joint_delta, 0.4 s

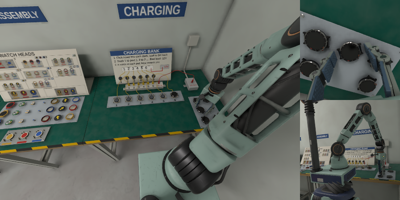R joints 61 33 26 119 -25 33 -142, 358 -264 29, 0 0 -100, 82 58 0, 68. Torso joints 323. Base. Camera -6 127 651, 60 -7 -79, -11 -99 0

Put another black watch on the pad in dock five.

R497503497501497495503460 B500500500
